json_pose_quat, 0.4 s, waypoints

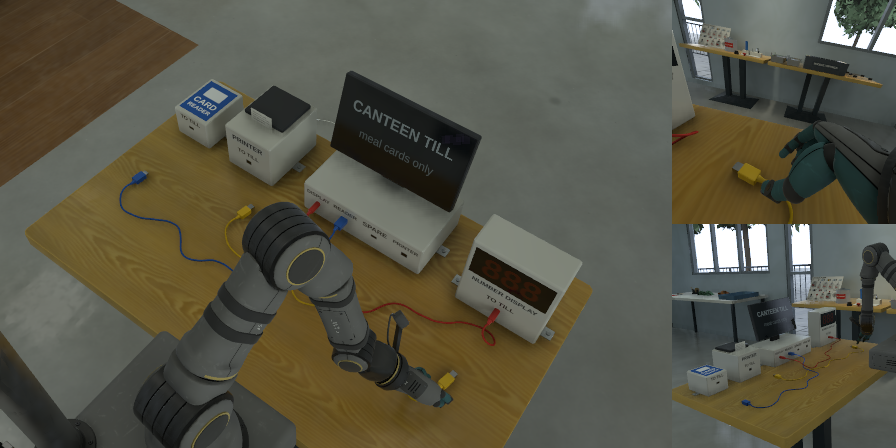R 404 -236 795, 55 -12 -83, -22 -98 0, 23, tips 13 14 105, 13 63 106, 6 36 62. Base. Camera -124 -334 1913, 51 32 -80, 58 -82 4
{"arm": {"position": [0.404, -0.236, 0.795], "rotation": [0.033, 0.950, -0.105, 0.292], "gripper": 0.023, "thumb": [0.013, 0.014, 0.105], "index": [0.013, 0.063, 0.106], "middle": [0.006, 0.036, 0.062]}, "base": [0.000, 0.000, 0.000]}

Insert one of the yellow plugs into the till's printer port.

{"arm": {"position": [0.432, -0.239, 0.765], "rotation": [0.037, 0.949, -0.118, 0.291], "gripper": 0.011, "thumb": [0.013, 0.021, 0.105], "index": [0.013, 0.053, 0.106], "middle": [0.006, 0.037, 0.061]}}
